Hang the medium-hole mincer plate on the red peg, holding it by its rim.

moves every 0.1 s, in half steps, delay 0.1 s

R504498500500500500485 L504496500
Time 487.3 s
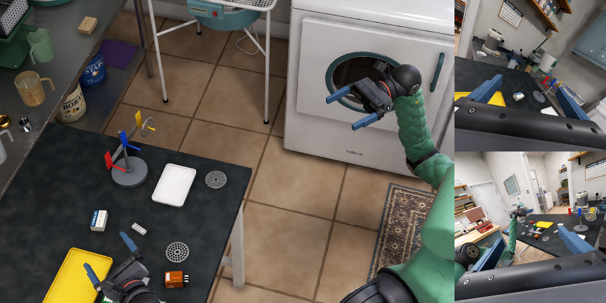C552 R558834529413507452452508588110e648947573 L402865446444507583577466555110e482970364

R489502493502502498500
R467508485502504496500
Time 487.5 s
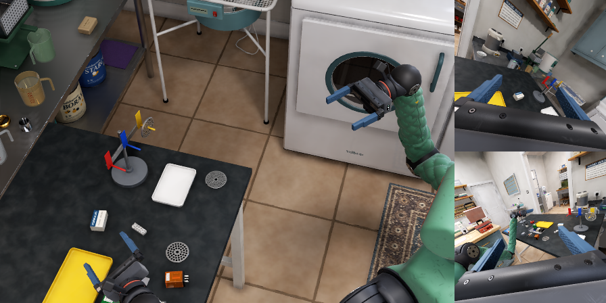C552 R557835529412508452453508588110e647947573 L403865446444507583577466555110e482970364

R437518471503506492500 L502496498
R410526461505510486500e446482501
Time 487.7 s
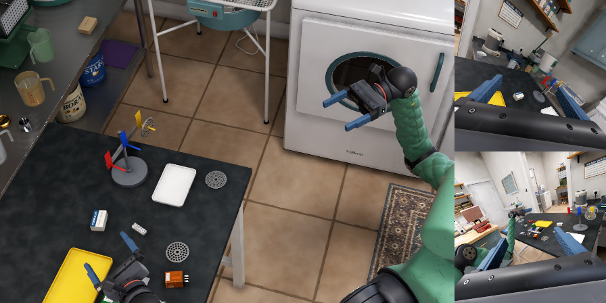C552 R551837526412511454455508589095e644945573 L403865446444507583577466555110e482970363

R398532454505512484500e436478497
R394536453505512484500e431480492
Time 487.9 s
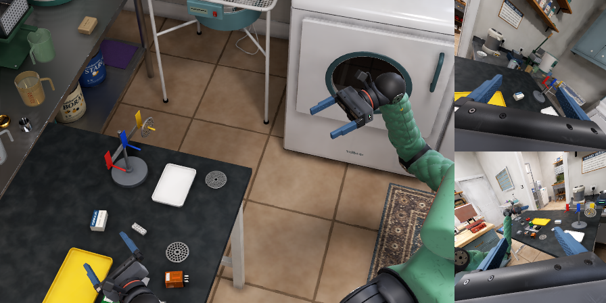C552 R540840522411517458459509591095e637942573 L402865446444507583577466555110e482970363

R398540454505512486500e433482488
R398540454507512485500e428482484
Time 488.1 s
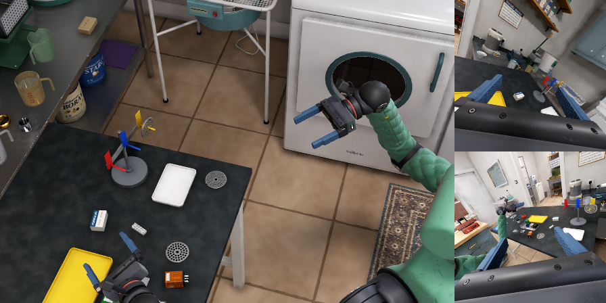C552 R528845517410522462463510592095e630940573 L402865446444507583577466555110e482970364

R396542457507512485500 L504496500
R398544454505512486500
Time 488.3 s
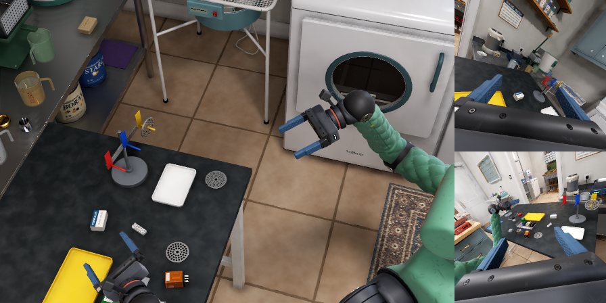C552 R517849513410528466467510594095e622938571 L402865446444507582577466555110e482970364

R398548454505512486500
R400548456505512486500
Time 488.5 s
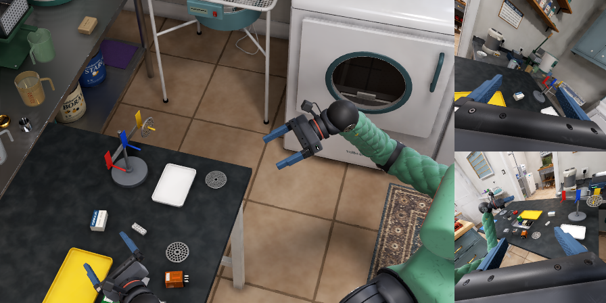C552 R506855508411534470472510595095e615936569 L402865446444507582576466555110e482970364

R400550456505512484500
R402552456505512484500e427490462
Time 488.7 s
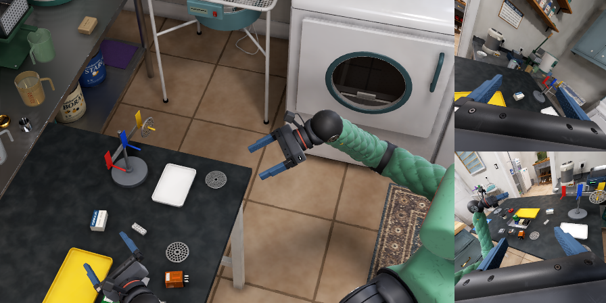C552 R495860504412539474476510597095e608934566 L402865446444507582576466555110e482970364

R404554458507512485500
R404558458507512485500
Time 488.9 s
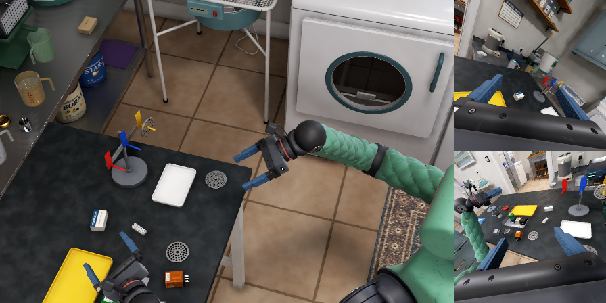C552 R482868498413546480482509598095e600933562 L402865446444507582576466555110e481970364

R404562458505512484500
R408562459505512484500
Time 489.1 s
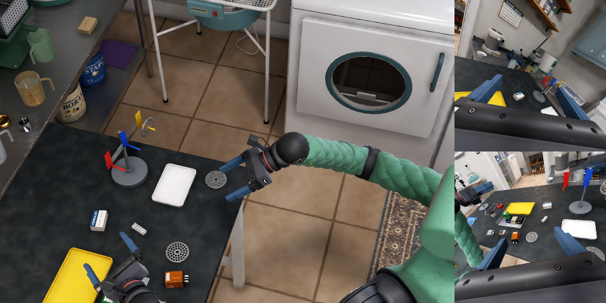C552 R474873495415550483485508599095e594932558 L402865446444507582576466555110e481970364

R408568459507514483500
R412570461507514483500e439492447
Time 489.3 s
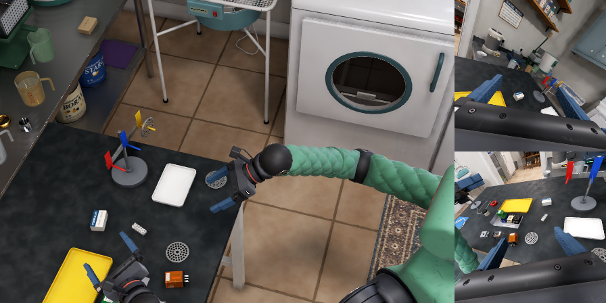C552 R462882490418557490492507599095e587930554 L402865446444507582577466555110e481970364

R415578463506514481500e441492447
R419582465506514481500e450462474
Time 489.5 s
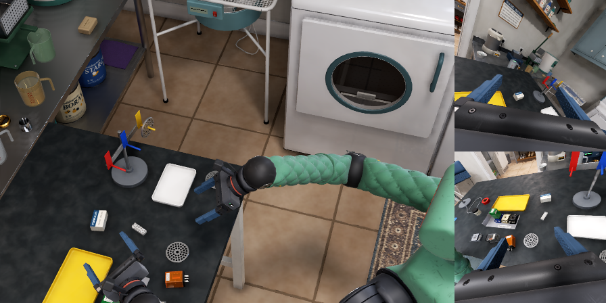C552 R454888487421561493496505600095e581929549 L402865446444507582577466555110e482970364

R427588470506514481500e458426502
R432594476508516479500e458424498
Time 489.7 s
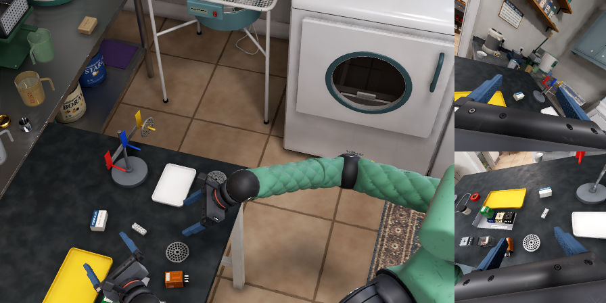C552 R446898484426567499501503600095e577922549 L402865446444507582576466555110e481970364

R446592482507514483500e465438495
R463586485503508490500e479476490
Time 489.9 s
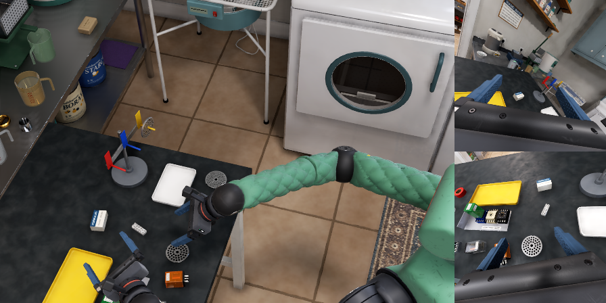C552 R440908482430572504506500600095e573915548 L402865446444507582577466555110e482970364

R477568492e491506487
R490552497
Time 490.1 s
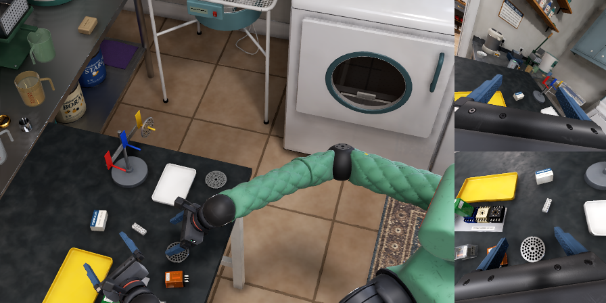C552 R436918481432573505508500600095e572915548 L402865446444507583577466555110e481970364

R496530500
R500514500
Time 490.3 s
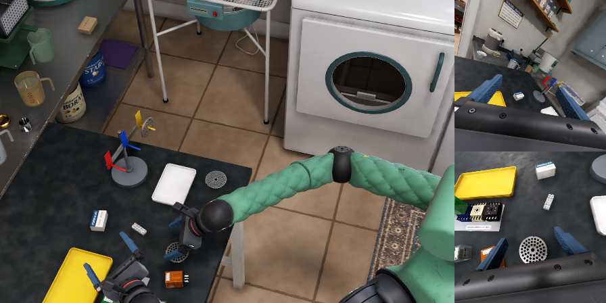C552 R436921481432573505508500600095e573917547 L403865446444507583577466555110e481970364

hold
hold
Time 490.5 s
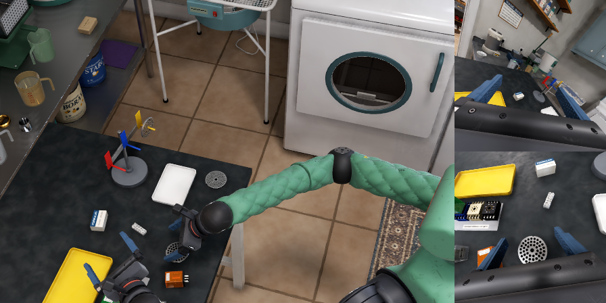C552 R436921481432573505508500600095e573917547 L403865446444507583577466555110e481970364

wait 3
R504492500
R506492500
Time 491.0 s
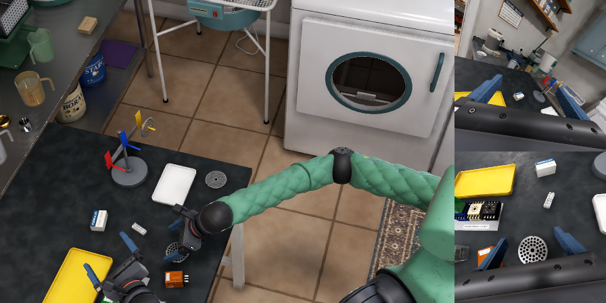C552 R436921481432573505508500600095e573917547 L402865446444507583577466555110e481970364

hold
hold
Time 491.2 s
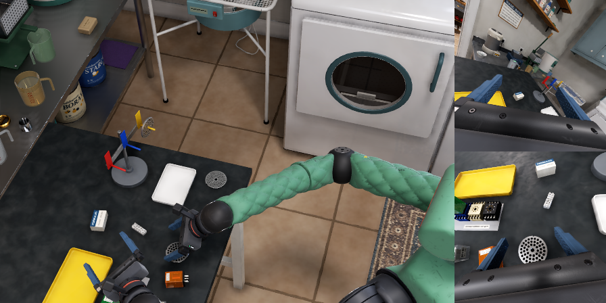C552 R436920481432573505508500600095e573917547 L402865446444507583577466555110e481970364

hold
R512512495
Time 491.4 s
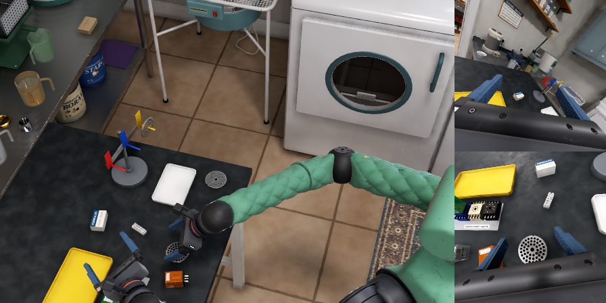C552 R436920481432573505508500600095e573917547 L402865446444507583577466555110e481970364

R519528492
R521536492
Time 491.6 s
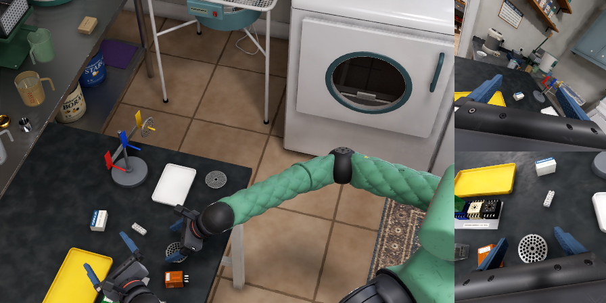C552 R438924481432573505508500600095e574919548 L402865446444507583577466555110e481970364

R516530495
R508522495
